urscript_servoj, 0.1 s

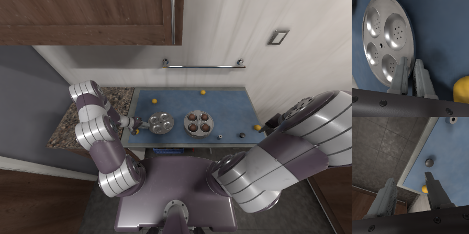R joints 54 -17 42 102 0 47 0, 242 -440 1133, 5 -7 -100, 81 59 0, 50. L joints 28 52 18 105 76 44 -82, 414 208 903, 23 -64 -73, -26 68 -68, 14. Torso joints 791. Base. Head 0 57. Camera 11 1 1653, 54 0 -84, 0 -100 0
servoj([0.9461, -0.2887, 0.7364, 1.7845, 0.0003, 0.8194, -0.0077]) # right
rq_move(120) # right
servoj([0.4943, 0.9070, 0.3182, 1.8338, 1.3308, 0.7687, -1.4309]) # left
rq_move(218) # left
set_torso([0.791])
set_base([0.000, 0.000, 0.0000])
set_head([0.0019, 1.0018])

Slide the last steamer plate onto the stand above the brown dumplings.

servoj([0.9451, -0.2871, 0.7364, 1.7831, -0.0002, 0.8196, -0.0065]) # right
servoj([0.4719, 0.9063, 0.3241, 1.8313, 1.3572, 0.7654, -1.4350]) # left
set_head([0.0045, 1.0020])
